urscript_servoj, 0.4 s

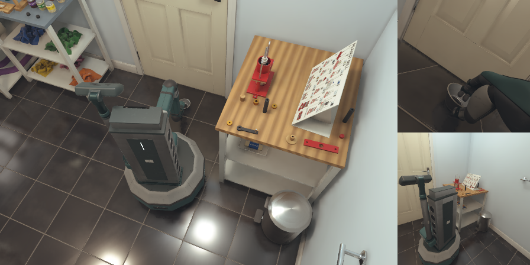R joints 7 78 108 -66 12, 582 -46 65, 40 8 -91, 88 -29 37, 24, tips 15 27 124, 24 66 125, 6 66 125. Torso joints 51. Base. Camera -856 -416 2125, 50 9 -86, 7 -100 -6
servoj([0.1298, 1.3673, 1.8860, -1.1512, 0.2141])
rq_move(191)
set_thumb([0.015, 0.027, 0.124])
set_index([0.024, 0.066, 0.125])
set_middle([0.006, 0.066, 0.125])
set_torso([0.051])
set_base([0.000, 0.000, 0.0000])

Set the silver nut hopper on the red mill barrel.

servoj([0.1343, 1.4333, 1.8013, -1.1331, 0.2118])
rq_move(189)
set_index([0.024, 0.067, 0.125])
set_middle([0.006, 0.067, 0.125])
set_base([0.000, 0.000, 0.0004])
